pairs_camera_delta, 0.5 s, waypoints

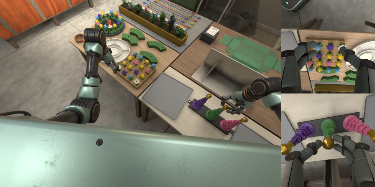R 480 75 660, 0 43 90, 66 67 -32, 24, tips 0 -22 146, 12 19 147, -12 20 146. L -177 -160 729, 8 36 93, -74 -60 30, 50, tips 0 34 146, 12 -33 147, -12 -33 147. Base. Camera 815, 0 -44 -90

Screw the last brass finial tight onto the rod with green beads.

R: position x=-2 y=+2 z=-1 rotation rx=+0.2 ry=-28.2 rz=-58.2 grip=+2 thumb thumb_x=+0 thumb_y=-1 thumb_z=-1 index index_x=+0 index_y=+2 index_z=+0 middle middle_x=+0 middle_y=+1 middle_z=+0 | L: position x=+0 y=+0 z=+1 rotation rx=+0.2 ry=-0.1 rz=+0.7 grip=+1 thumb thumb_x=+0 thumb_y=+0 thumb_z=+0 index index_x=+0 index_y=+0 index_z=+0 middle middle_x=+0 middle_y=+0 middle_z=+0 | base forward=+0 left=+0 turn_left=+0.0
